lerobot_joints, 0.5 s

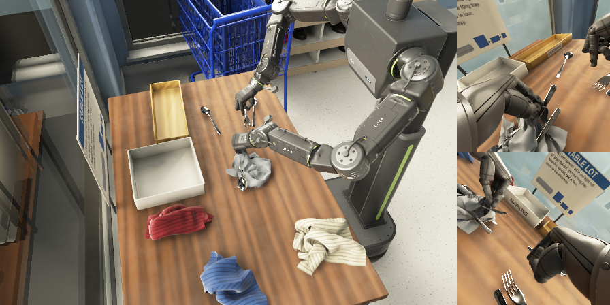R joints 57 60 -92 117 14 -47 79, 484 -185 889, 12 10 -99, 97 18 14, 0, tips 18 37 67, 14 40 105, 5 36 62, -9 34 55, -19 32 51. L joints 57 27 -84 86 55 -35 45, 532 -27 879, -17 -38 -91, -90 44 -2, 0, tips 13 -37 103, 22 -39 105, 3 -39 106, -11 -38 102, -23 -39 91. Torso joints 797. Base. Camera 789 919 1906, -14 -66 -74, -97 24 -3
{"right_j1.pos": 57.3, "right_j2.pos": 59.5, "right_j3.pos": -92.5, "right_j4.pos": 116.9, "right_j5.pos": 14.2, "right_j6.pos": -47.4, "right_j7.pos": 78.6, "right_grip.pos": 0, "right_thumb_x.pos": 18.0, "right_thumb_y.pos": 37.5, "right_thumb_z.pos": 67.2, "right_index_x.pos": 14.4, "right_index_y.pos": 40.2, "right_index_z.pos": 104.6, "right_middle_x.pos": 5.2, "right_middle_y.pos": 36.3, "right_middle_z.pos": 62.4, "right_ring_x.pos": -8.8, "right_ring_y.pos": 33.7, "right_ring_z.pos": 55.5, "right_little_x.pos": -18.8, "right_little_y.pos": 32.2, "right_little_z.pos": 50.6, "left_j1.pos": 56.9, "left_j2.pos": 27.2, "left_j3.pos": -83.6, "left_j4.pos": 85.6, "left_j5.pos": 55.3, "left_j6.pos": -34.6, "left_j7.pos": 44.9, "left_grip.pos": 0, "left_thumb_x.pos": 12.7, "left_thumb_y.pos": -36.6, "left_thumb_z.pos": 103.4, "left_index_x.pos": 21.7, "left_index_y.pos": -38.9, "left_index_z.pos": 104.5, "left_middle_x.pos": 3.1, "left_middle_y.pos": -39.0, "left_middle_z.pos": 106.2, "left_ring_x.pos": -10.7, "left_ring_y.pos": -38.2, "left_ring_z.pos": 102.3, "left_little_x.pos": -22.8, "left_little_y.pos": -39.0, "left_little_z.pos": 91.2, "t1.pos": 796.7, "forward.pos": 0.0, "left.pos": 0.0, "turn_left.pos": 0.0}

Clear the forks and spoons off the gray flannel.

{"right_j1.pos": 56.7, "right_j2.pos": 48.0, "right_j3.pos": -91.8, "right_j4.pos": 113.5, "right_j5.pos": 12.6, "right_j6.pos": -55.8, "right_j7.pos": 81.7, "right_grip.pos": 0, "right_thumb_x.pos": 17.9, "right_thumb_y.pos": 37.9, "right_thumb_z.pos": 67.7, "right_index_x.pos": 14.0, "right_index_y.pos": 40.0, "right_index_z.pos": 104.4, "right_middle_x.pos": 5.1, "right_middle_y.pos": 36.2, "right_middle_z.pos": 62.9, "right_ring_x.pos": -8.8, "right_ring_y.pos": 33.7, "right_ring_z.pos": 55.4, "right_little_x.pos": -18.8, "right_little_y.pos": 32.2, "right_little_z.pos": 50.5, "left_j1.pos": 55.6, "left_j2.pos": 33.3, "left_j3.pos": -82.1, "left_j4.pos": 91.8, "left_j5.pos": 50.1, "left_j6.pos": -35.6, "left_j7.pos": 52.0, "left_grip.pos": 0, "left_thumb_x.pos": 14.1, "left_thumb_y.pos": -50.8, "left_thumb_z.pos": 97.1, "left_index_x.pos": 16.9, "left_index_y.pos": -30.4, "left_index_z.pos": 100.7, "left_middle_x.pos": 3.8, "left_middle_y.pos": -33.1, "left_middle_z.pos": 102.2, "left_ring_x.pos": -10.6, "left_ring_y.pos": -38.7, "left_ring_z.pos": 102.1, "left_little_x.pos": -22.6, "left_little_y.pos": -38.9, "left_little_z.pos": 91.3, "t1.pos": 797.2, "forward.pos": 0.0, "left.pos": -0.1, "turn_left.pos": 0.0}
